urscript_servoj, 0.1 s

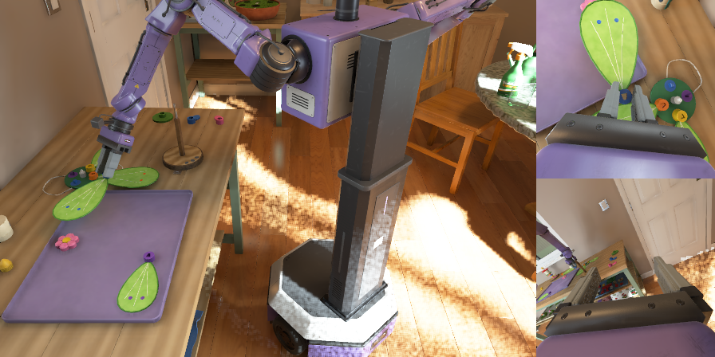R joints 53 135 78 134 44 -66 71, 303 -361 993, 72 69 -7, 64 -71 -29, 94. L joints 126 12 -36 104 129 21 110, 366 627 852, -13 59 -80, 98 21 -1, 24. Torso joints 729. Base. Camera -678 894 1507, 62 -52 -58, -65 -76 -1
servoj([0.9319, 2.3481, 1.3607, 2.3328, 0.7611, -1.1496, 1.2323]) # right
rq_move(0) # right
servoj([2.1975, 0.2126, -0.6316, 1.8122, 2.2483, 0.3653, 1.9276]) # left
rq_move(189) # left
set_torso([0.729])
set_base([0.000, 0.000, 0.0000])

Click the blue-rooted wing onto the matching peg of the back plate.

servoj([0.9321, 2.3467, 1.3600, 2.3323, 0.7612, -1.1487, 1.2308]) # right
servoj([2.1309, 0.3746, -0.5483, 1.5200, 2.1908, 0.4689, 1.7353]) # left
rq_move(254) # left
set_base([0.000, 0.000, 0.0003])
